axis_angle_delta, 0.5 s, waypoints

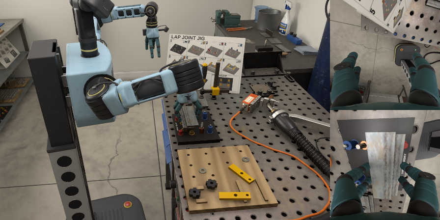R 431 -52 73, 9 -1 -100, -98 17 -9, 59, tips 19 -36 130, 19 39 131, -19 39 131, -19 -36 131. L 388 417 207, 0 0 -100, 0 -100 0, 112, tips 19 66 131, 19 -66 131, -19 -66 131, -19 66 131. Base. Camera 47 -1071 777, 22 82 -53, 96 -27 -1

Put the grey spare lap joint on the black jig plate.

right position: 0.0 -0.3 -0.8; rotation: 0.02 0.08 -1.00 0.5; gripper: 4.4; thumb: 0.0 2.1 -0.4; index: 0.0 -3.9 -1.2; middle: 0.0 -3.8 -1.1; ring: 0.0 3.4 -1.0
left position: 0.0 0.1 0.0; rotation: 0.54 -0.84 0.01 0.1
base: 0.0 0.0 0.0
